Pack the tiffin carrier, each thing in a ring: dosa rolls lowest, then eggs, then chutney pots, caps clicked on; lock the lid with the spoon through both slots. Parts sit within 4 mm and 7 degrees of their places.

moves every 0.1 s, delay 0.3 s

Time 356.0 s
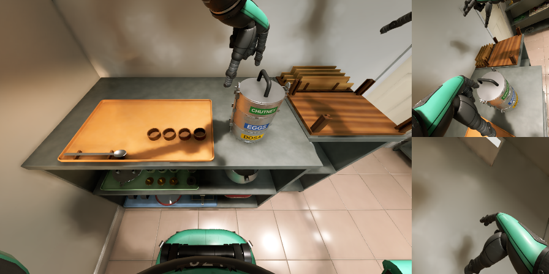C552 R609511359491544589484411542096t515488623i524606624m506606625r490540566l478539560e628529225 L522538328506600507430509429070t515512623i516398625m506456574r490460566l478461559e422485276 E500542

R496528480489486498500
R500520486491492498500
R501516489492494498500
R500510492495496499500
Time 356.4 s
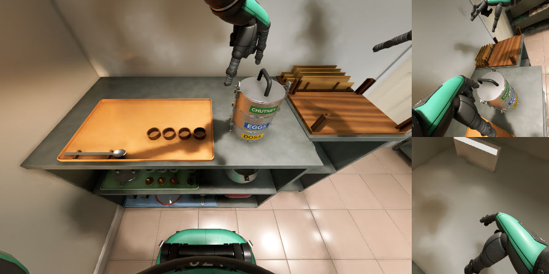C552 R604520350465548580479412543096t515488623i524606624m506606625r490540566l478539560e627520219 L522538328506600507430509429070t515512623i516398625m506456574r490460566l478461559e422484276 E500542

hold
R500501499
hold
hold
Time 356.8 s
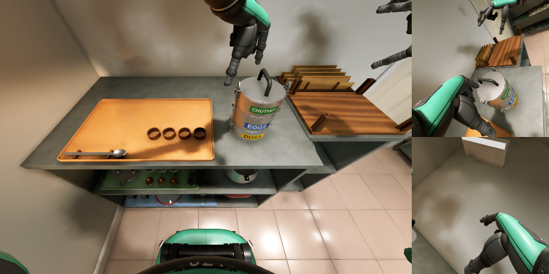C552 R604527345459557572472418549096t515488623i524606624m506606625r490540566l478539560e626516218 L522538328506600507430509429070t515512623i516398625m506456574r490460566l478461559e422484276 E500542

R500500500
R497500496502500501500t500509501i500493501m500494500 L496502499500499500500t500496501i499505500
R491501488507498504500t500515501i500487501m500489500 L485507499500497500500t500490501i499510500
R485502480512497507500t500515501i500486501m500487501 L471514498499494500500t500488501i499510500
R480503475514496510500t500513500i500488500m501487500 L459520497499492500500t500488499i500506498
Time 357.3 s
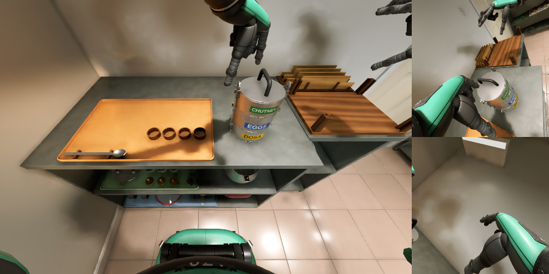C552 R604527345459557571472418549096t515488623i524606624m506606625r490540566l478539560e626516218 L522538328506600507430509429070t515512623i516398625m506456574r490460566l478461559e422484276 E500542

R478503474515496511500t500513500i500488500m501488500 L453523497499491500500t500489494i500508490e467505484
R475505475516495511500t500514500i500489500m500488500 L451525497499490501500t500488487i501512482e467505482
R473506476516495510500t500513500i500489500m500488500 L451525497499490501500t501489484i501511484e467510483
R470507477516495510500t500510500i500488500m500488500 L451526497499490501500t501491488i502509491e463521486
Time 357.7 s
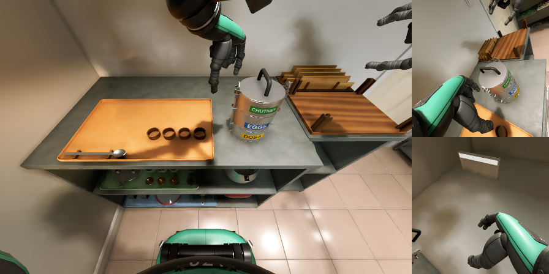C552 R598528337451540577480408534068t515506624i524588626m506590625r490540566l478539560e626518212 L509544327506600506436508423049t515497624i515410625m506456574r490460566l478461559e414486273 E500542

R466509477515496510500t500509500i500488500m500488500 L450526497498490501500t501488494i501510498e463527486
R461510478513496509500t500500499i500498500m500499500 L450526498498490501500t501490498i502512500e464530484
R456511480509497506500t500498500i500498500m500499500 L450525498499490501500t501489499i500505500e465533481
R451513483505498503500t500502500i500498500m500496500 L451525497499490501500i501505500
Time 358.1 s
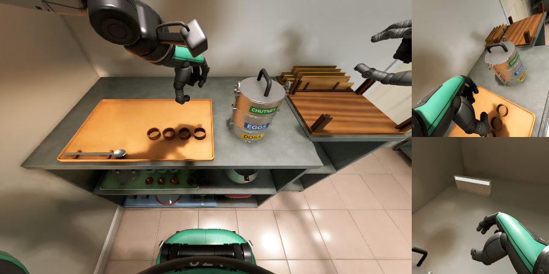C552 R587529327442514580493401512038t515521624i524573626m506575625r490540566l478539560e626522209 L489555325504600506448507415028t516483608i516425607m506456574r490460566l478461559e400491266 E500542

R448514486t500503501i500496500m500495500 L451525497499490501500i500503500e469536475
R446515490t500504500m500496500 L451526497498490501500t499506499i500504499e473538474
R446515492i500497499 L450526497498490501500t500505500i500501500e475540470
R446516493i500499500 L450525497499490501500t500498500
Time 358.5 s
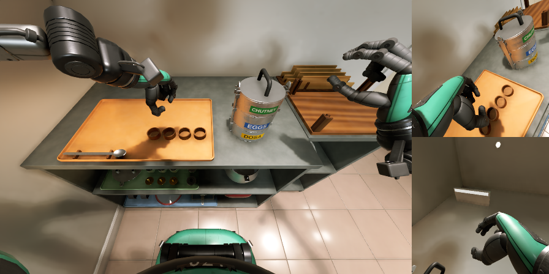C552 R569534319440500580501400500032t515523624i524569626m506570625r490540566l478539560e627525212 L469565324503600505460505408011t517471606i518434608m506456574r490460566l478461559e386504258 E500542

R447516493t500501500 L450525497499490501500t501497500
R447516493i500501500 L451525497499490501500t501496500
R447516493 L451526497499490501500t500499499i500503499
R447516493 L451526497499490501500t500500501i500501500
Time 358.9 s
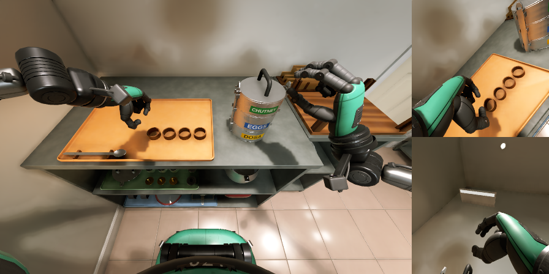C552 R547540316439500580501400501027t515526624i524566625m506568625r490540566l478539560e628530222 L449575323502600503474504404012t517473606i518436608m506456574r490460566l478461559e375520246 E500542

R447517493e484531547 L450526497498490501500t500499500i500502500
R448517492e479531547 L451525497498490501500i500499500
R448518491500499499500e475532544 L454523498499491501500
R449519490500499497500e472532538 L463519498499493501500e500506482
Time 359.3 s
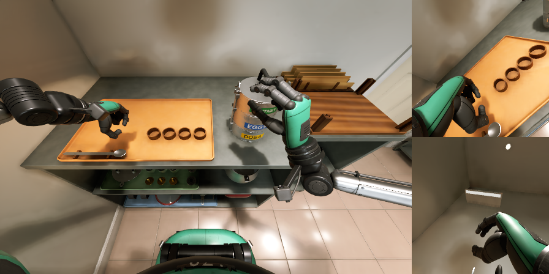C552 R525547313439500580501400501026t515526624i524567625m506568625r490540566l478539560e626541239 L429586321501600502487502401010t517471606i518437608m506456574r490460566l478461559e371530232 E500542

R449518490500500494500e469530533 L474512498500495500500e500501489
R449518489500500492500e468528529 L488506499e500499495
R450519488500500491500e466528525
R451521487500499491500e464527522 L500500500
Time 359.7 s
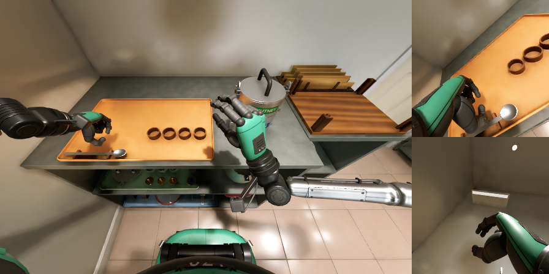C552 R504554310439502579498400501026t515526624i524567625m506568625r490540566l478539560e616554257 L411595320500600500499500400009t518470606i518436608m506456574r490460566l478461559e371536222 E500542

R451521487500499491500e462525519
R450521487500499491500e460524516
R450521487500500491500e458523513
R451521486500500491500e457522510
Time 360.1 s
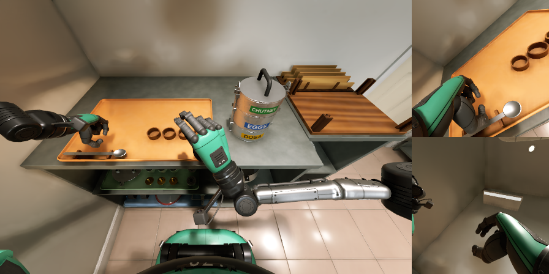C552 R483563305440509579486401500026t515526624i524567625m506568625r490540566l478539560e601566268 L409596320500600500500500400009t518470606i518436608m506456574r490460566l478461559e371536220 E500542

R451521486500500491500e457520507
R451521487500499491500e456518504
R455519488500499491500e459515502
R464516490500500493500e467511500
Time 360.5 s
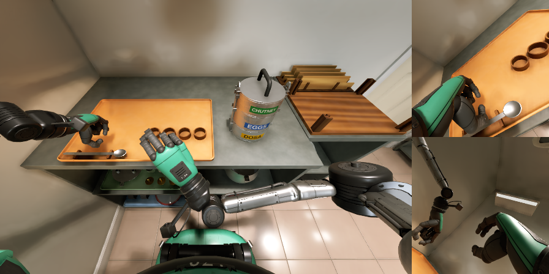C552 R463572300441516579474403500026t516526624i524567625m506568625r490540566l478539560e584576274 L409596320500600500500500400009t518470606i518436608m506456574r490460566l478461559e371536220 E500542

R475511493499500495500
R488505497
R497501499
hold
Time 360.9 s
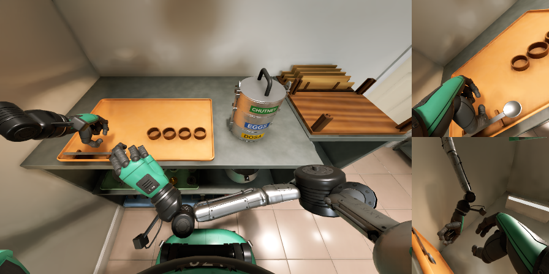C552 R447579295443521579464407500026t516526624i524567625m506568625r490540566l478539560e567582274 L410596320500600500500500400009t518470606i518436608m506456574r490460566l478461559e371536220 E500542

hold
hold
L502505492
L504511484
L505515480499500501500
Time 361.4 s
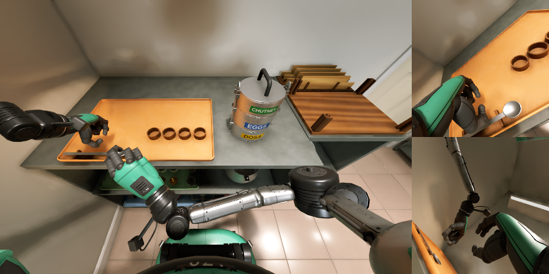C552 R444581295443523579462407500026t516526624i524567625m506568625r490540566l478539560e564583274 L409596320500600500500500400009t518470606i518436608m506456574r490460566l478461559e371536220 E500542

L505516482
L504516487
L502515493
L501513498
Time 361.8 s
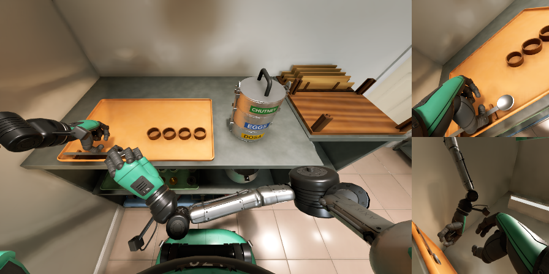C552 R444581295443523579462407500026t516526624i524567625m506568625r490540566l478539560e564583274 L411599315500600500500500400009t518470606i518436608m506456574r490460566l478461559e372537216 E500542

L500512499
hold
L500502500
hold
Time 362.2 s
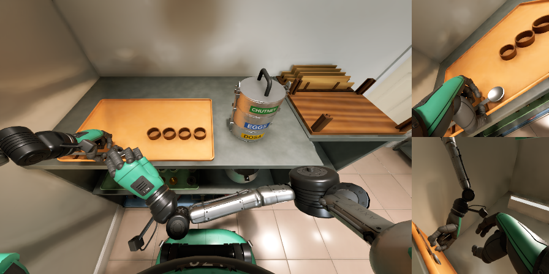C552 R444581295443523579462407500026t516526624i524567625m506568625r490540566l478539560e564583274 L412606312500600500500500400009t518470606i518436608m506456574r490460566l478461559e372537215 E500542

Lt500495500i500504500
hold
Li500504500
Li501505500
Lt500499500
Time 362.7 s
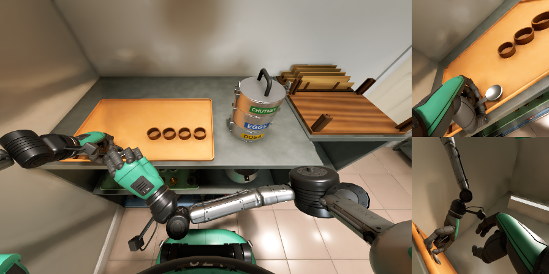C552 R444581295443523579462407500026t516526624i524567625m506568625r490540566l478539560e564583274 L412608312500600499500499400008t518469606i518437607m506456574r490460566l478461559e372537215 E500542

Lt500499500i501504500
Lt500498500i500504500
Lt500502500i499500500
Lt500499499i500502499m500500499r500500499l501500499
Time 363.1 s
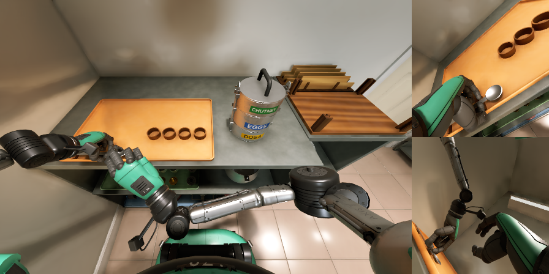C552 R444581295443523579462407500026t516526624i524567625m506568625r490540566l478539560e564583274 L412607312500600499500499400000t518465606i519443607m506456574r490460566l478461559e372537215 E500542

Lt501498498m500500497r500500497l501500497
Lt501497499i501503499
Lt500497499m500500497r500500497
Lm500500497r500500497l500500498
Lt500496499i500503499m500500497l500500498
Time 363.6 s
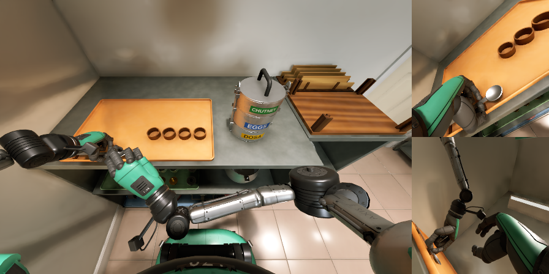C552 R444581295443523579462407500026t516526624i524567625m506568625r490540566l478539560e564583274 L412607312500600499500499400000t518465606i519444607m506456573r490460565l479460558e372537215 E500542

Lm500500497r500499497l500500498
Lm500500497l500499498
hold
L500498500
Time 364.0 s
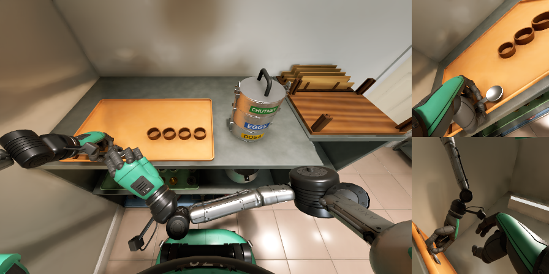C552 R444581295443523579462407500026t516526624i524567625m506568625r490540566l478539560e564583274 L412607312500600499500499400000t518465606i519444608m506456569r490460561l479460555e372537215 E500542

L500495500i501504498m500499499r499499499
R496501501 L500492500
R489502504 L499490500501500498500
R482504506 L498489500500500494500
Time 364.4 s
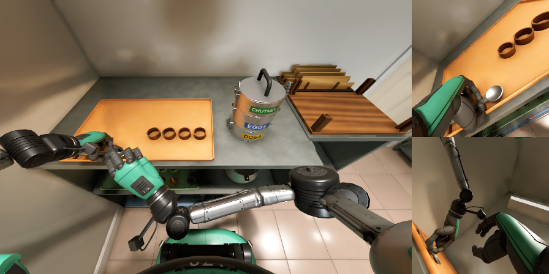C552 R444581295443523579462407500026t516526624i524567625m506568625r490540566l478539560e564583274 L412607312500600499500499400000t517465607i519444608m506456566r490459559l479459553e372537215 E500542

R478504507 L496488500500500488500
R477505508 L495486500500500484500
R478505508e478498502 L494485500500500483500
R479505507 L495485500500500483500
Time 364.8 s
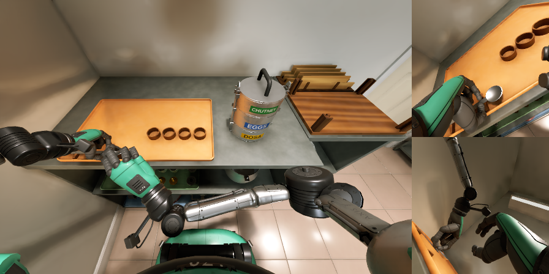C552 R440581296443523579462407500026t516526624i524567625m506568625r490540566l478539560e560584274 L411604312503600500500500400000t517465607i519444608m506455565r490458558l478459553e372537213 E500542

R481504506 L495486500500500483500
R486503505500499500500 L497490500500500487500
L498494500500500493500
hold
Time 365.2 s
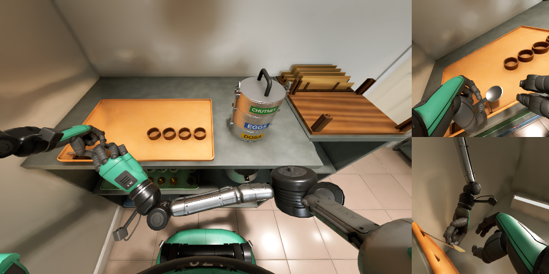C552 R431584299443523579462407500026t516526624i524567625m506568625r490540566l478539560e552584274 L410598312526597500500500400000t517465607i519444608m506455565r490458558l478459553e373538207 E500542

hold
hold
hold
R494504508500504501500
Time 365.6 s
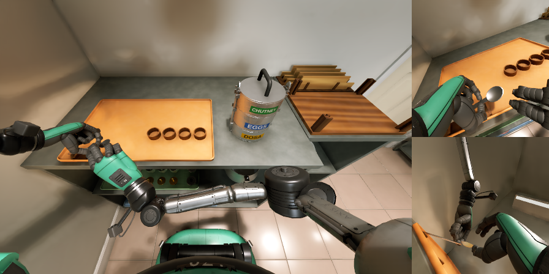C552 R427585301443523579462407500026t516526624i524567625m506568625r490540566l478539560e548583274 L410595312537593500500500400000t517465607i519444608m506455565r490458558l478459553e374539206 E500542

R489507516500507501500e481507489
R487508519500507501500e480510485
R489506517500505501500e484509486
R491505515e487507488
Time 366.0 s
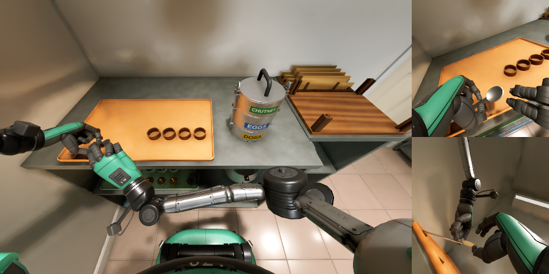C552 R426586303445523580463407501026t516526624i524567625m506568625r490540566l478539560e547584274 L410595312537593500500500400000t517465607i519444608m506455565r490458558l478459553e373539206 E500542

R492504514e490505490
Re495503494
R499501503
hold
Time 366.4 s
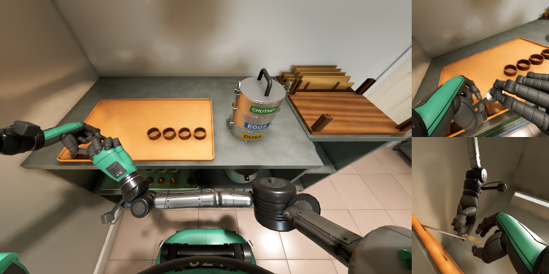C552 R422588309450522584464407503026t516526624i524567625m506568625r490540566l478539560e540587268 L410595312537593500500500400000t517465607i519444608m506455565r490458558l478459553e374539206 E500542

Rt499502500i500498500m500497500
R500499500t499505500i500496500m500495500
Ri500496500m500495500
Rt500504500i500496500m500495500
Rt500504500i500496500m500495500
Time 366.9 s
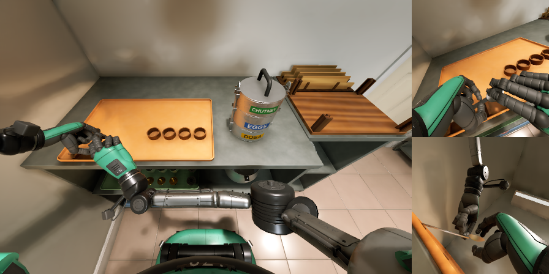C552 R421589311449522583464407503026t515526624i524567625m506567625r490540566l478539560e539588267 L410595312537593500500500400000t517465607i519444608m506455565r490458558l478459553e374539206 E500542

Rt500504500i500496500m500495500
Rt500504500i500495500m500495500
Rt500504500i500495500m500495500
Rt500504500i500495500m500495500
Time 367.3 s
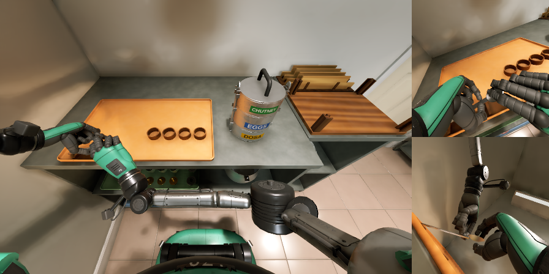C552 R421588311449522583464407503014t515532624i524562625m506560625r490540566l478539560e539588267 L410595312537593500500500400000t517465607i519444608m506455565r490458558l478459553e374539206 E500542

Rt500505500i500495500m500499500
Rt500499500i500495500
Rt501505498i499499499m500496498
Rt501513495i498496497m499492496r500501498l501500498
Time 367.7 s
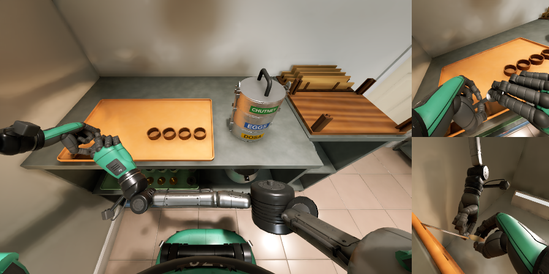C552 R421588311449522583464407503005t515536625i524556625m507555626r490540566l478539560e539588267 L410595312537593500500500400000t517465607i519444608m506455565r490458558l478459553e374539206 E500542

Rt502521492i498493496m499490495r500500497
Rt502521492i498492496m499490495r500500497l501500497
Rr500500497
Rt502519493r500500497l501500497
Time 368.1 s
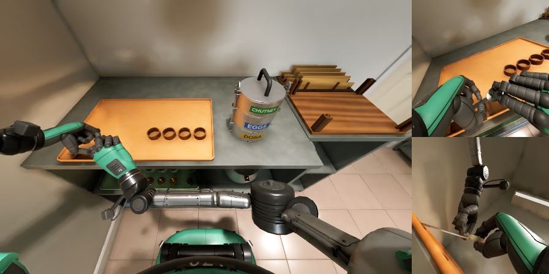C552 R421588311449522583464407503003t515536625i524554625m507554626r490540566l478539559e539588267 L410595312537593500500500400000t517465607i519444608m506455565r490458558l478459553e374539206 E500542

Ri499492497r500500497
Rr500500497l500500498
Rr500501497l500500498
hold
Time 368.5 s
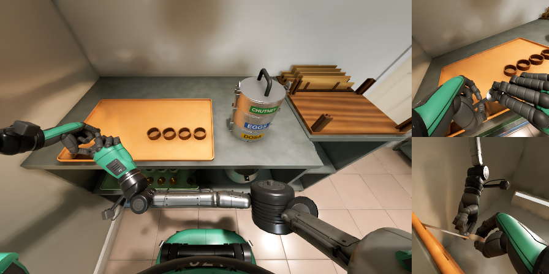C552 R421588311450522583464407503001t515538624i523554624m507554625r490540561l479539555e539588267 L410595312537593500500500400000t517465607i519444608m506455565r490458558l478459553e374539206 E500542

Rr500501498l500501498 Lt501497498i500502498
Lt500499500i500501500
Lt500501500i500499500
Rr499501499l500501499 Lt500502500
Lt500503500i500497500
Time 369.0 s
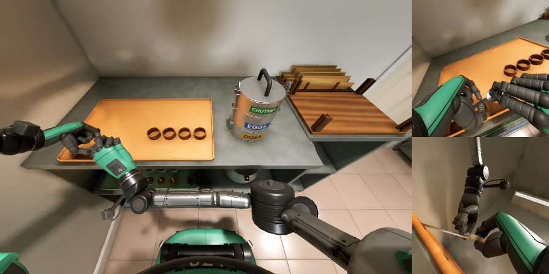C552 R421588311449522583464407503001t515538624i524554625m507554625r490541558l479540552e539588267 L410595312537593500500500400000t517465607i519444608m506455565r490458558l478459553e374539206 E500542

Lt500505500i499493500m500501503r500500502l500500502
Rm499489495r500502499l500501499 Lt500505500i499492500m500501505r500501505l500500503
Lt500503500m500500506
Lm500500505r500501505
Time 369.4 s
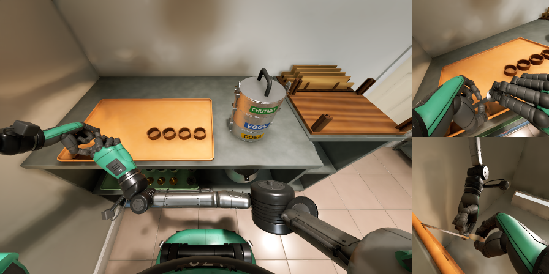C552 R421588311449522583464407503001t515538624i524554625m507554625r490542557l478541551e539588267 L410595312537593500500500400004t517467607i519442608m506455565r490458558l478459553e374539206 E500542

Lm500500504r500500502l500500502
Lr500500502
hold
Lm500500501r500500501
